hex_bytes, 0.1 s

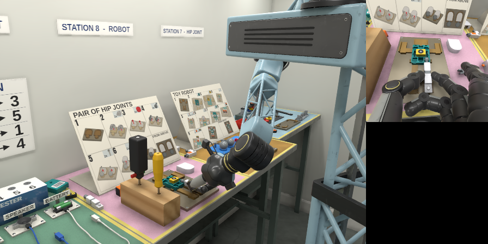R 48 468 914, -52 64 56, 70 -5 71, 12, tips 0 -17 176, 30 90 178, 0 19 180, -30 -25 119. Camera 510, 0 27 96, 100 -1 0

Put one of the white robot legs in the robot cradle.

800800800800800800E708006D782A80080080080093384E800800800
